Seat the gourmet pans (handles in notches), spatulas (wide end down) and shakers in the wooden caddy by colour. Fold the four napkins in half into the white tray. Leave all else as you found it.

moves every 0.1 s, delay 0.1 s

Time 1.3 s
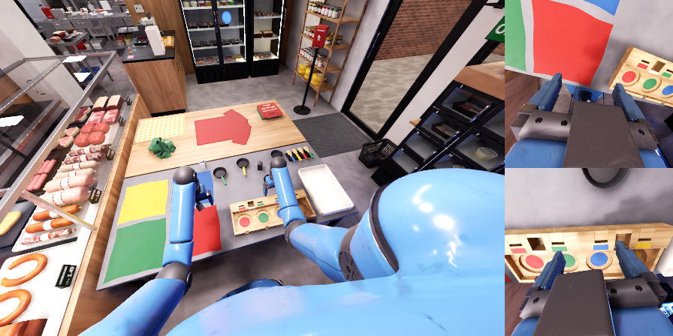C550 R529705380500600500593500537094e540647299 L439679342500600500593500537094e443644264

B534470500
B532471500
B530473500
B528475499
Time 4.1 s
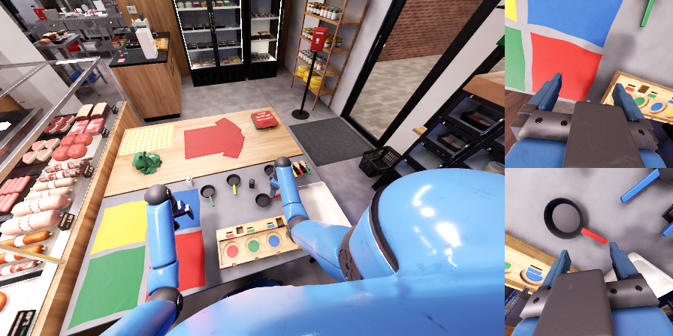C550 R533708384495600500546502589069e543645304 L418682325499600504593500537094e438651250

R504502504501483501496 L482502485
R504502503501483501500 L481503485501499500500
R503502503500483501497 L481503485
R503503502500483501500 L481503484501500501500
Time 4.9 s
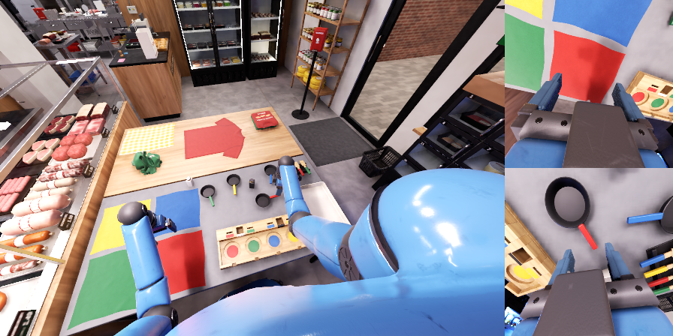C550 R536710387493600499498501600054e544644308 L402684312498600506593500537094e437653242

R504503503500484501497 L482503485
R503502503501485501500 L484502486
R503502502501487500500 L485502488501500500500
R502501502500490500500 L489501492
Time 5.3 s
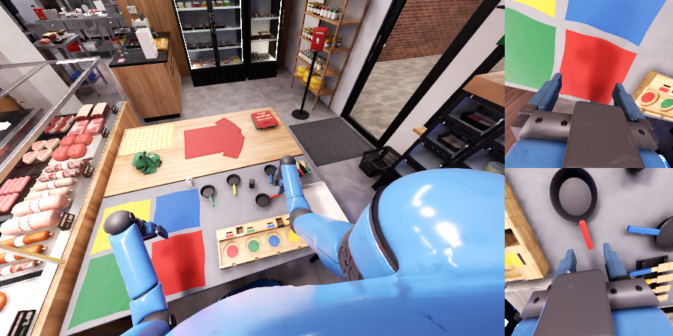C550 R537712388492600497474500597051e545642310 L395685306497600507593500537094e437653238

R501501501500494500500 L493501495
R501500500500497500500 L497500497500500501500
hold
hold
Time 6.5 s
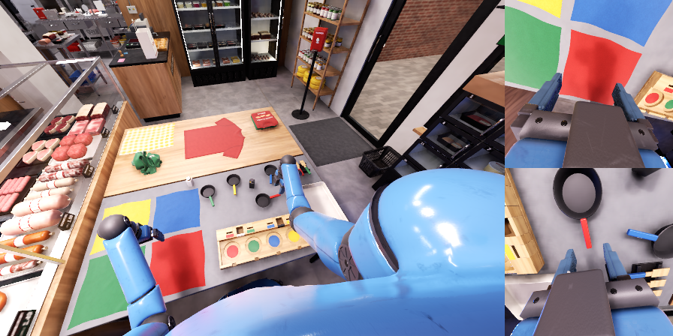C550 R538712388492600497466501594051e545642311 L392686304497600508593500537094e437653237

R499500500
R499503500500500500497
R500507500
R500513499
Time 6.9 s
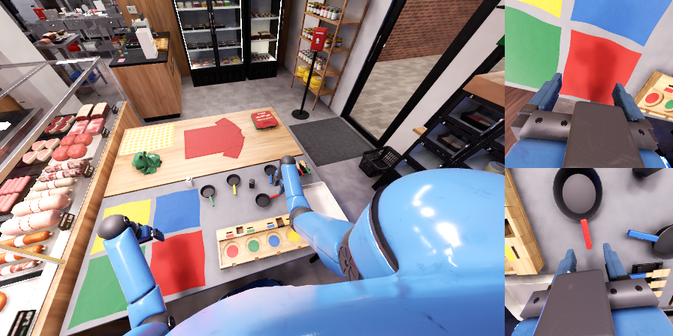C550 R538713388492600497466501594051e545642311 L392686304497600508593500537094e437653237

R500519498501500500496
R500523498501500500491
R500524498
R499522499500500500496
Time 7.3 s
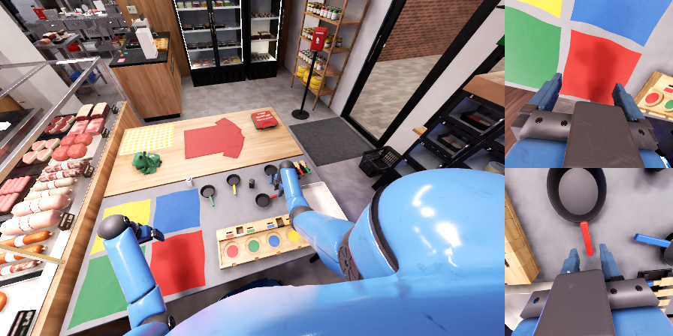C550 R538722387492600497466500594039e545641312 L392686304497600508593500537094e437653237

R499520500
R500516499
R500510499
R500506499
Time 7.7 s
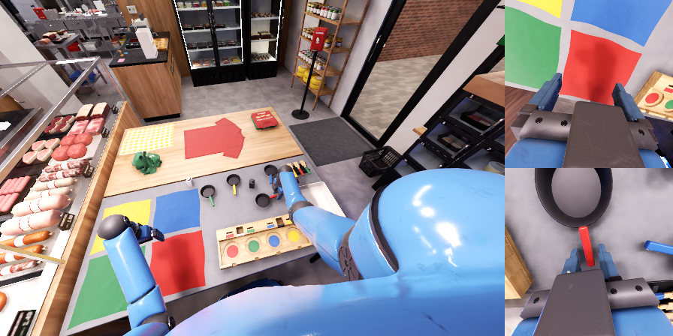C550 R538730387492600497466500594035e544639315 L392686304497600508593500537094e437653237

hold
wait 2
R500499500500500500465
hold
R500500500
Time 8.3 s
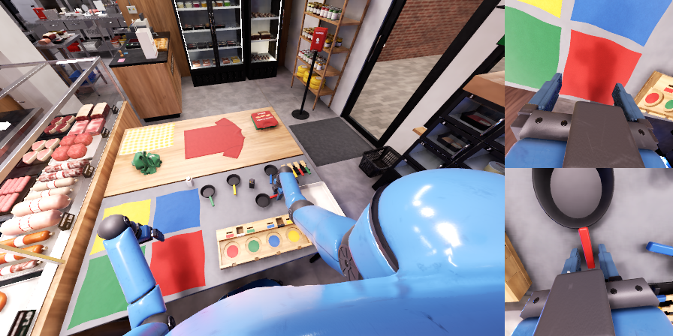C550 R538731387492600497466500594035e544638316 L392686304497600508593500537094e437653237

hold
hold
hold
hold
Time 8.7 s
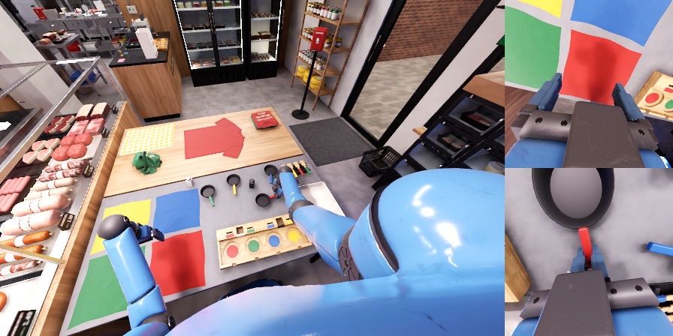C550 R538731387492600497466500594013e544638316 L392686304497600508593500537094e437653237

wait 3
R500491500
R500480499
R499470498
R498463496500502501500
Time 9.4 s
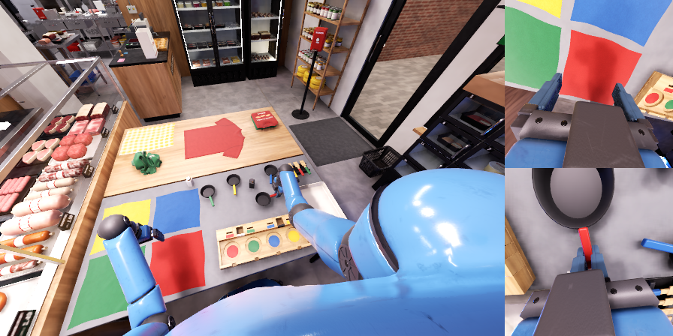C550 R538725387492600497466500594013e544640313 L392686304497600508593500537094e437653237

R494466489500505501500
R490476482500509500500
R485487475499513500500
R482494470499515500500
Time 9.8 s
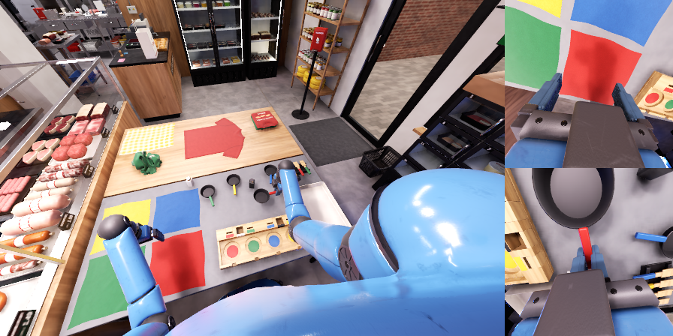C550 R533712380492600499479499598013e543647301 L392686304497600508593500537094e437653237

R481498467500516501500
R481499465500517501500
R480499465499518501500
R480499466499517500500
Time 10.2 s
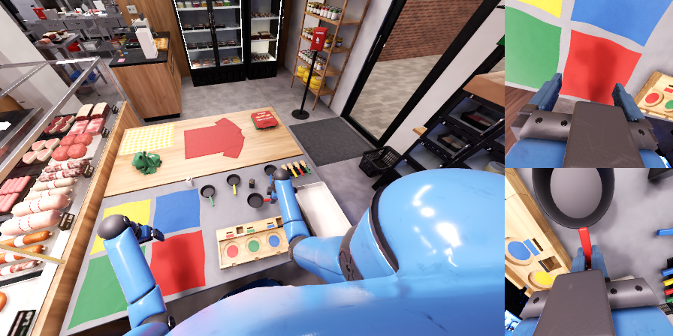C550 R526712366491600501501499600013e543651289 L392686304497600508593500537094e437653237

R480499466500517500500
R480499466500517501500
R480499466500517501500
R480499466499517501500
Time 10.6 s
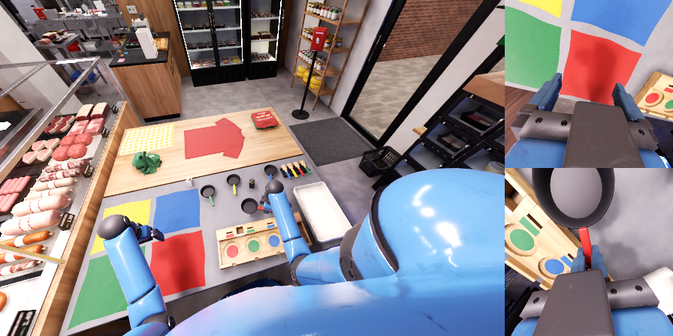C550 R517711351492600503527499596013e543654274 L392686304497600508593500537094e437653237

R480499466499517501500
R480499467500518501500
R481499467500518501500
R481499466500517501500
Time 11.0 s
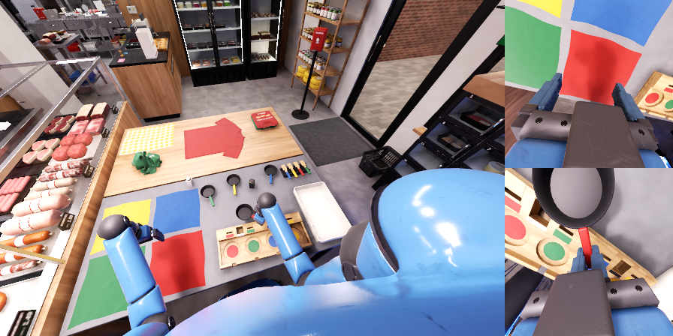C550 R509711337493600505552499585013e547655262 L392686304497600508593500537094e437653237

R480499466500517500500
R480498466499517500500
R480498466499517501500
R480499466500518501500
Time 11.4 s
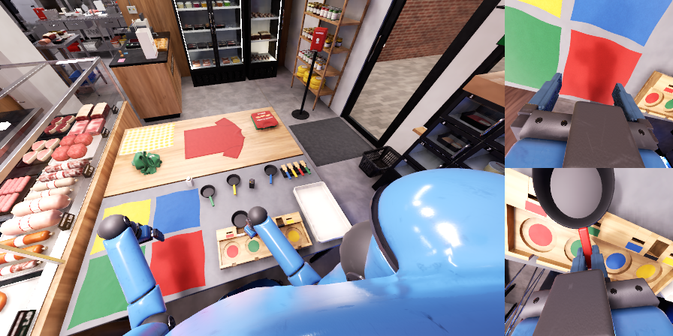C550 R500710322495600507572499569013e552654255 L392686304497600508593500537094e437653237

R480499466500518501500
R481499466499517501500
R481500466499517501500
R481503466500516501500
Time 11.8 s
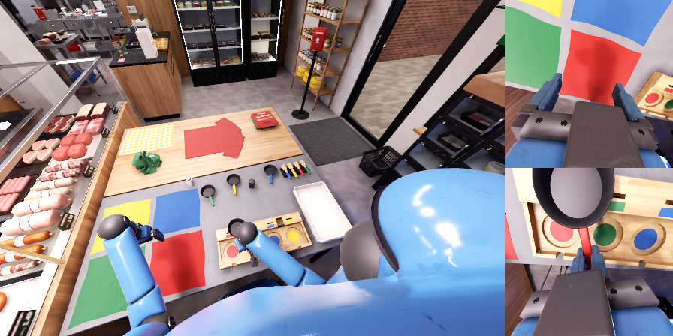C550 R492710306496600508588500548013e558653254 L392686304497600508593500537094e437653237

R482509466500514501500
R483514467499512501500
R485518470499509500500
R488519474499506500500
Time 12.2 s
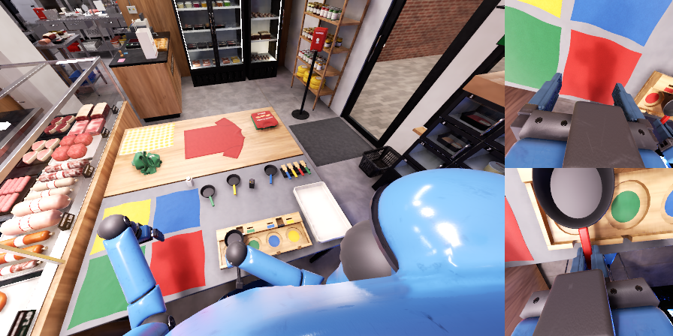C550 R484715292497600509596500529013e561653258 L392686304497600508593500537094e437653237

R491515481500504501500
R494509488500502501500
R497504494
hold
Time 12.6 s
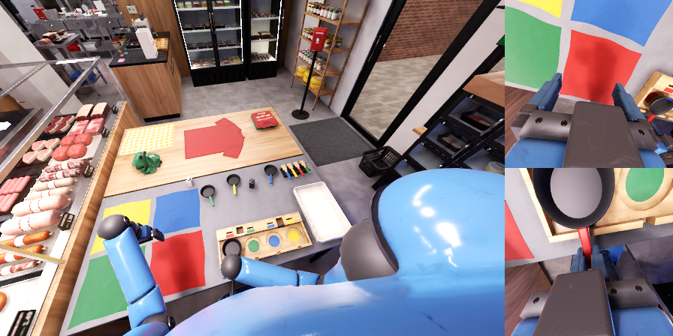C550 R481720284498600509597500524013e560654261 L392686304497600508593500537094e437653237

hold
hold
R500500501
R500502501
R500504500
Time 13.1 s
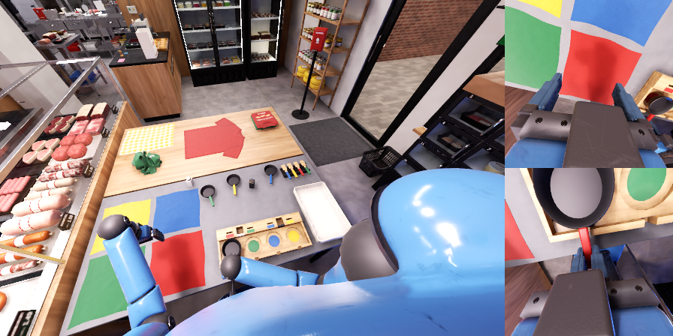C550 R481721284497600508597500524013e560654261 L392686304497600508593500537094e437653237

R500505500500501500500
R500505501
R500505501
R500505500501500500500
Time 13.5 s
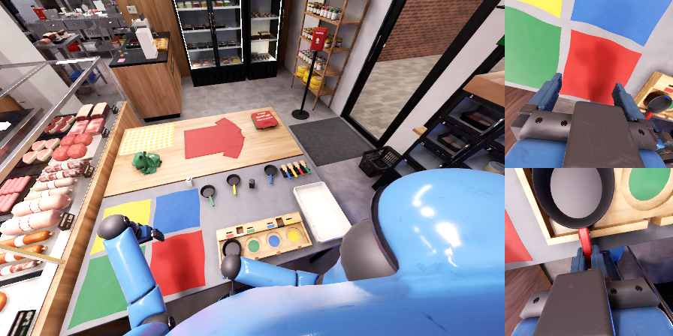C550 R481723284498600508597500524013e559654261 L392686304497600508593500537094e437653237

R499505500
R499505500
R500505500
R500505500
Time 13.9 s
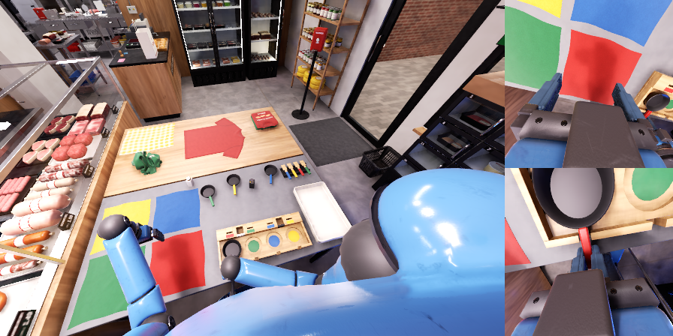C550 R480726284498600509597500524013e558654261 L392686304497600508593500537094e437653237

R500505500
R500505500
R500504500
hold
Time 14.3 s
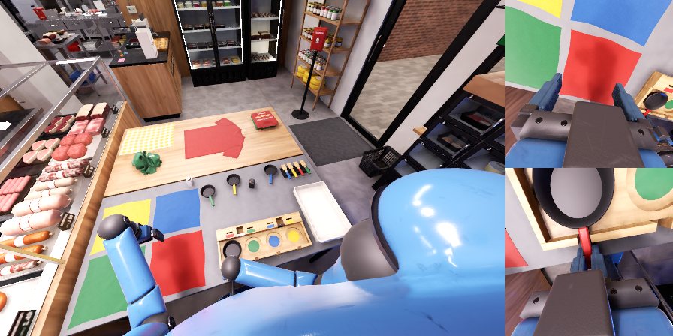C550 R480728284498600509597500524013e558654261 L392686304497600508593500537094e437653237

hold
R500501500499500500523
hold
hold
hold
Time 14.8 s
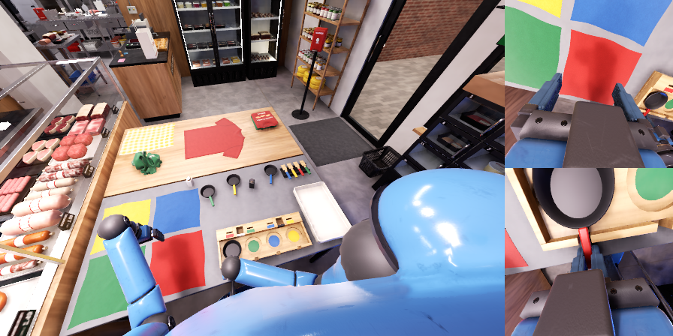C550 R480728285498600509597500523018e558654261 L392686304497600508593500537094e437653237

hold
hold
hold
hold
R500491500
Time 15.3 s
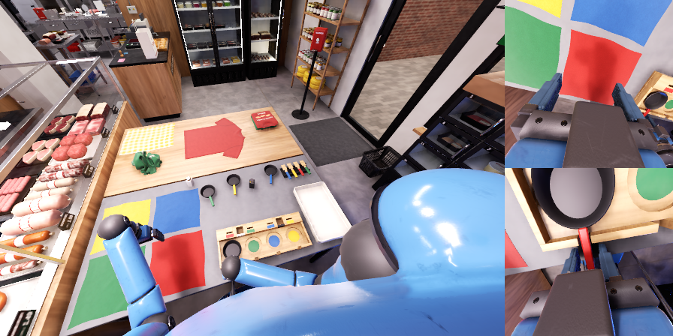C550 R480729285498600508597500523036e558654261 L392686304497600508593500537094e437653237

R500480501500500500503
R499469502
R498462505501500500506
R495461512502499500500
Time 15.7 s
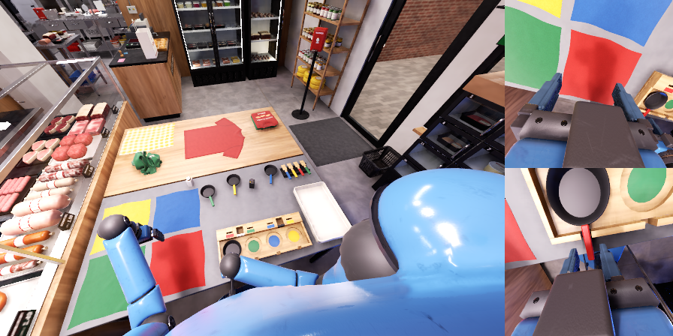C550 R480718285497600509597501524042e559654261 L392686304497600508593500537094e437653237

R490464519503498500504
R486468526504498500500
R483472532505497501503
R482474535505497501500
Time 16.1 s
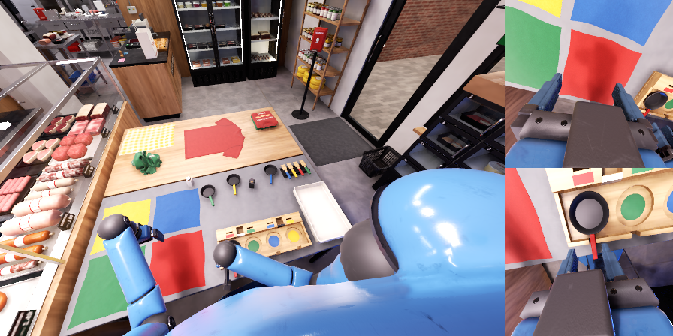C550 R475703295496599514596500526049e554654262 L392686304497600508593500537094e437653237

R482476536504497501500
R482479537504497501500
R482483538504497501500
R481487539503497500500
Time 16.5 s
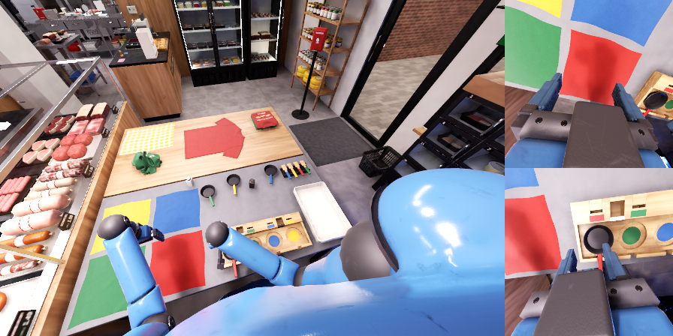C550 R467693311494598519595500531049e543655266 L392686304497600508593500537094e437653237

R481490540502497500503
R480491541
R480492541501498501504
R481492541502497501500
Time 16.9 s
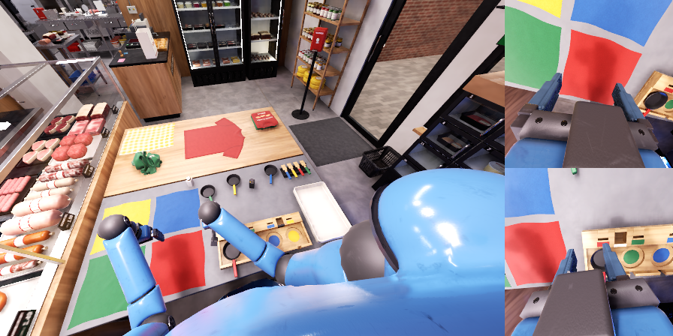C550 R458689329493597521594500534049e530653274 L392686304497600508593500537094e437653237

R481491541502497501505
R481491541501497500500
R481492541501497500500
R482492537502497501500
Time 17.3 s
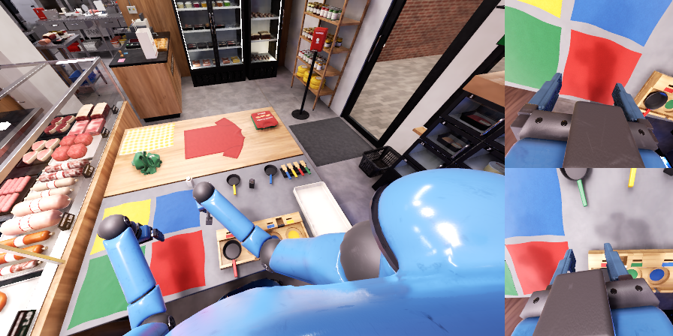C550 R450685347491597522592499539054e518648285 L392686304497600508593500537094e437653237

R485493532
R490495523501499500500
R493496514501499500500
R497498506
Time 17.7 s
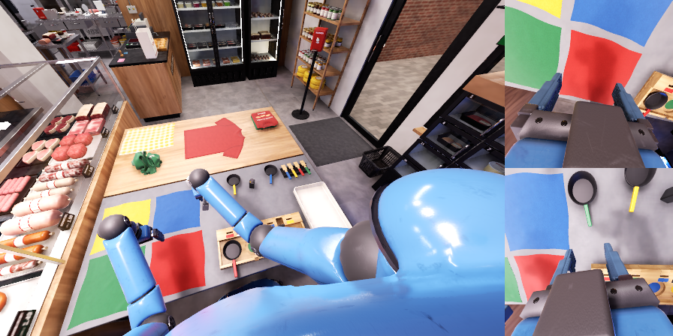C550 R444683359490597523591499541054e510642294 L392686304497600508593500537094e437653237

hold
hold
hold
R500503500e501504500 L500504500e500504500
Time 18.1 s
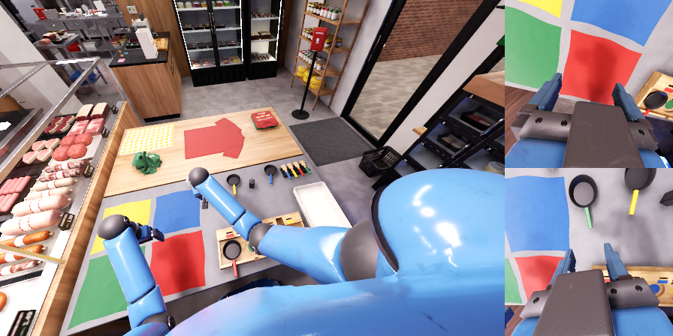C550 R443683360490597524591499542054e509641296 L392686304497600508593500537094e437653237

R500510500e500511500 L500511500e500511500
R500518500e500518500 L500517500e500518500
R500523500e501521500 L500522500e500521499
R500525500e501522499 L500526500e501521499
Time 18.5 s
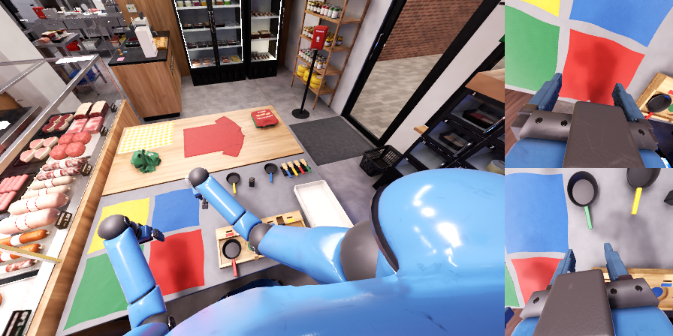C550 R443683360490597524591499542054e509640295 L392686304497600508593500537094e437652237

R500524500e501521500 L500525500e501521499
R500521499e501521500 L500521500e500521500
R500520499e500521500 L501520500e500521500
R500521500e501521500 L501520500e500521500
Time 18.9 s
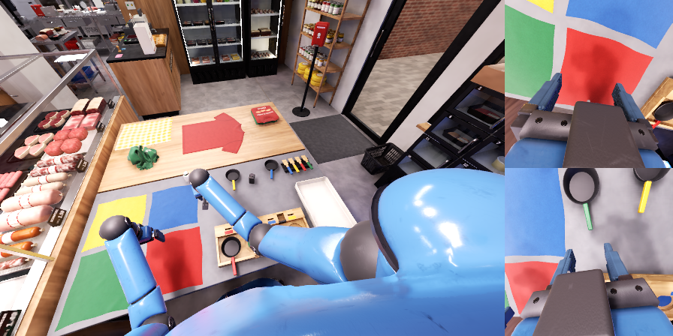C550 R443684360490597524591499542054e509640295 L392687304497600508593500537094e437652237

R500520500e500521500 L500520500e500521500
R500520500e500521500 L500520500e500521500
R500519500e500521500 L500519500e500521500
R500514500e500520501 L500514499e499520501
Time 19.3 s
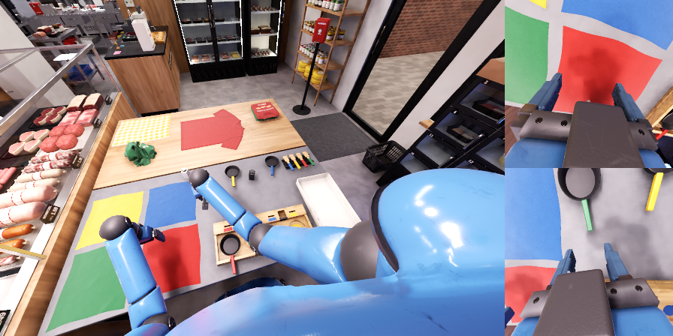C550 R443685360490597524591499542054e509640295 L392687304497600508593500537094e437652237

R500507500e500514501 L500507500e499514502
L500502500
hold
hold
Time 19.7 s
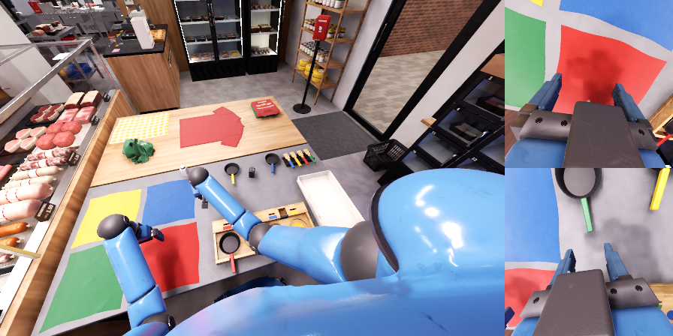C550 R443682360490597524591499542054e509641295 L392685304497600508593500537094e437653237

hold
R500501500500500500497
R499504504499499500497
R498508510
R496514516498499500500
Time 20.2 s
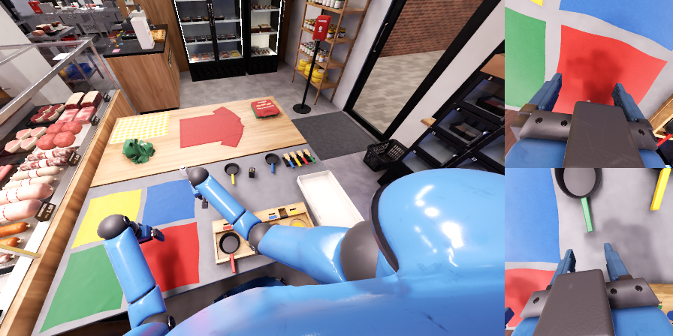C550 R443684362490597523591500542052e508640297 L392686304497600508593500537094e437653237

R494519520497498499489
R494522520497498499500
R495524518498499500496
R496524512
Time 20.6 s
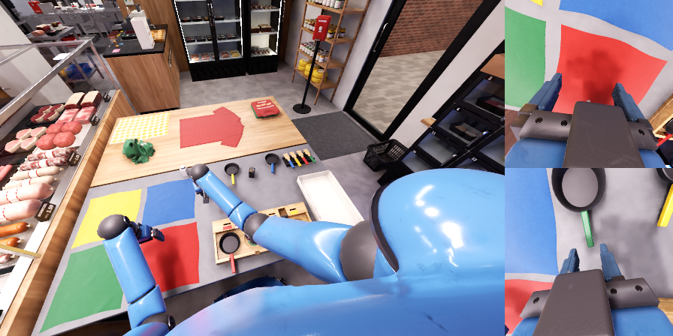C550 R441691369491598519590500544040e504635303 L392686304497600508593500537094e437653237

R497522507
R498516504
R499510502
R500505501
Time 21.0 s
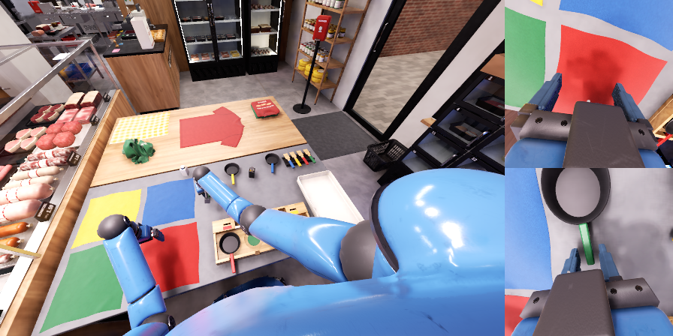C550 R439701373490598518590501544036e502631307 L392686304497600508593500537094e437653237

R500501500500499500497
R500500499500499500497
R500499500500500500500
hold
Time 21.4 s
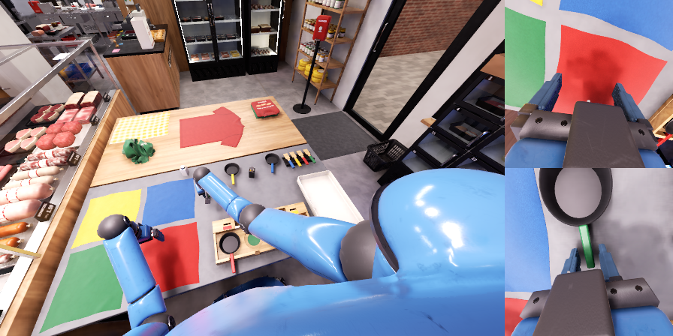C550 R439702373490598518589501545033e501630307 L392686304497600508593500537094e437653237

hold
hold
R501500499500500500467
hold
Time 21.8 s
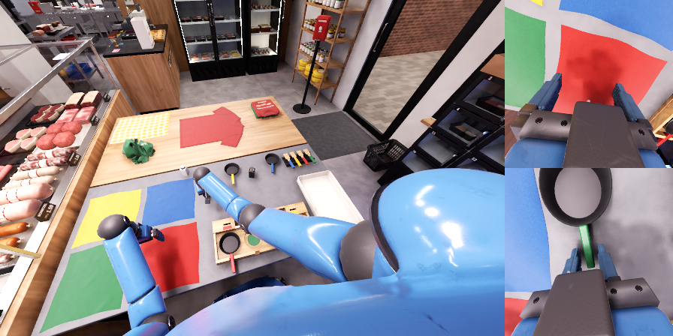C550 R439702373490598518589501545027e501630308 L392686304497600508593500537094e437653237

R500500500
hold
hold
hold
R501491498
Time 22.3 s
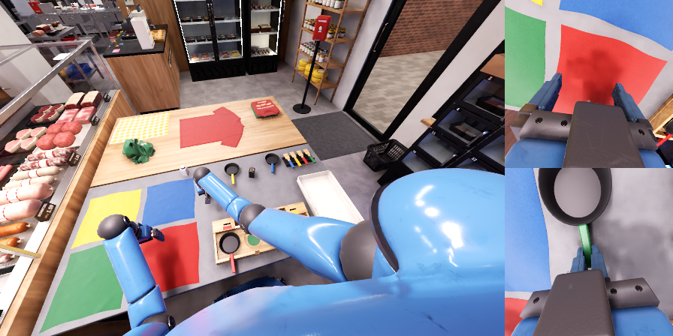C550 R439702373490598518589500545013e501630308 L392686304497600508593500537094e437653237

R502481496501500500500
R504471493502501501500
R507465488503501501500
R513470481503501501500
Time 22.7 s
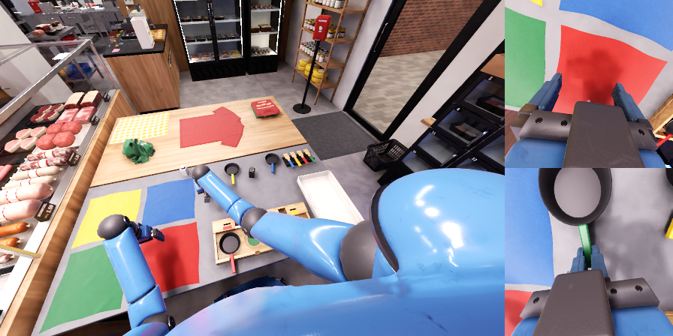C550 R441692371489597520590501544013e505635302 L392686304497600508593500537094e437653237

R520481475503502501500
R526490470502502501500
R528495467502503500500
R529498465502503500500
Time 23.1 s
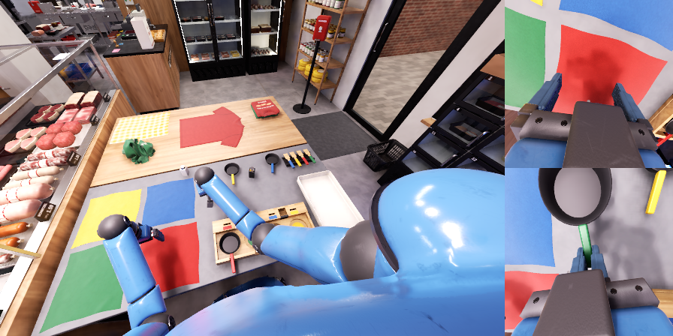C550 R448685361488596524591500542013e513643294 L392686304497600508593500537094e437653237

R530499465502503501500
R530499465502503501500
R530499464502503500500
R530499465502503500500
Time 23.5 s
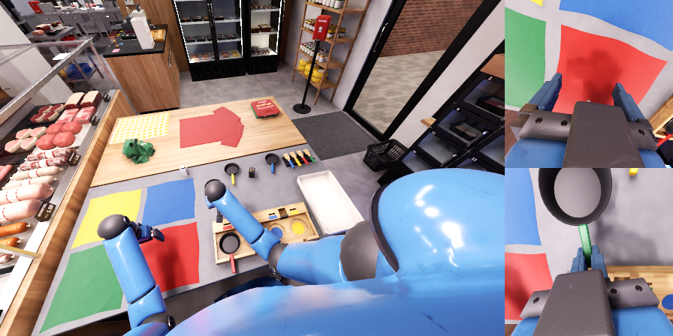C550 R461684346488595527592500538013e526651281 L392686304497600508593500537094e437653237

R530498465501503501500
R530498465500503500500
R530499464499503499500
R530499465499503499500
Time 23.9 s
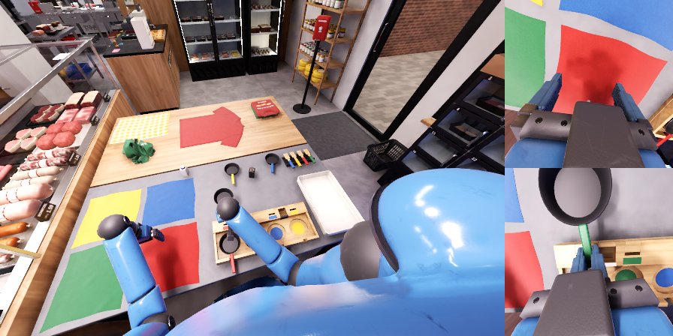C550 R474683331489595530594500534013e541654268 L392686304497600508593500537094e437653237

R530499465498503500500
R530499464497503500500
R530499464497503499500
R530499465498503499500
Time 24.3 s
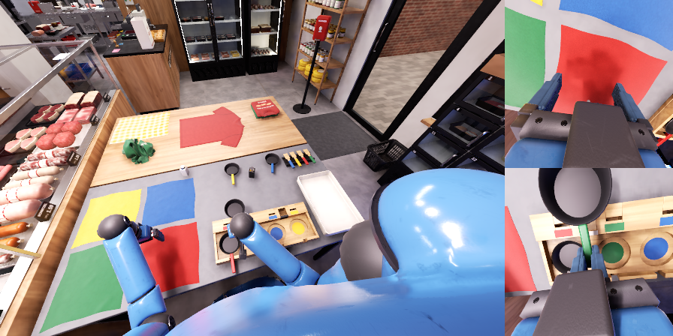C550 R488683315491596527596501529013e556654258 L392686304497600508593500537094e437653237

R530500465498503499500
R528502467498503499500
R525506469497502499500
R518515475497501499500
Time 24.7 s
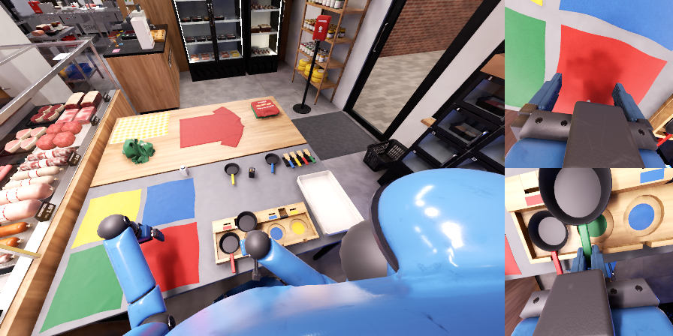C550 R501683300494597525597500525013e573650250 L392686304497600508593500537094e437653237

R510521482497501499500
R505519489
R502513493499500500500
R501507497499500500500
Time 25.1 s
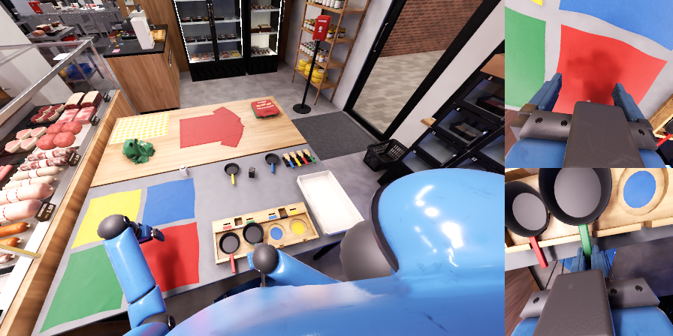C550 R506690292495598521597500524013e582646249 L392686304497600508593500537094e437653237

hold
hold
hold
R500501500
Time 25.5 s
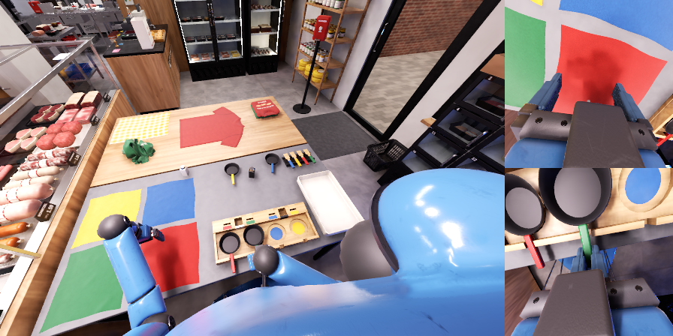C550 R507692291495598520597500524013e583645249 L392686304497600508593500537094e437653237

R500503500
R500505500
R500505500
R500505500
